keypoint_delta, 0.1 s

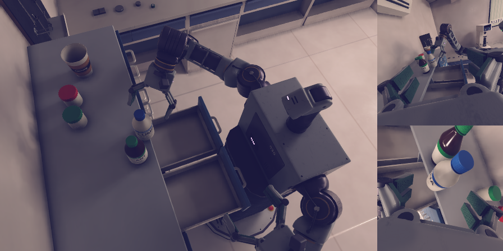R -124 762 429, -35 75 -55, -93 -24 27, 112. L 142 648 114, -52 7 85, 85 -2 52, 112. Camera 2255, 1 90 44, 100 -1 0

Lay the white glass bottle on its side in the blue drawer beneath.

R500514502496483480497491492 L500500500500500500500500500
